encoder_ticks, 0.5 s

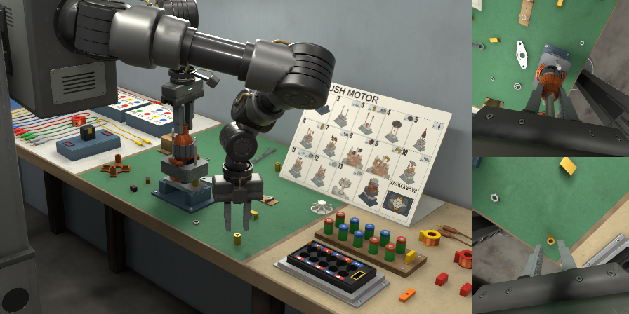R joints 78 48 -124 122 -55 -28 -83, 342 -321 934, 0 0 -100, 87 -50 0, 30. L joints 101 -11 -112 106 -64 4 -48, 380 -45 1083, 0 0 -100, -96 -28 0, 29. Torso joints 928. Base. Camera -479 -1361 1678, 57 72 -40, 79 -61 1
2937,2599,640,3438,1417,1725,1102,30,3192,1927,771,3257,1322,2089,1500,29,928,0,0,2048

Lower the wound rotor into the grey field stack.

2937,2599,640,3439,1417,1723,1103,30,3185,1921,767,3252,1323,2083,1501,19,928,0,0,2048
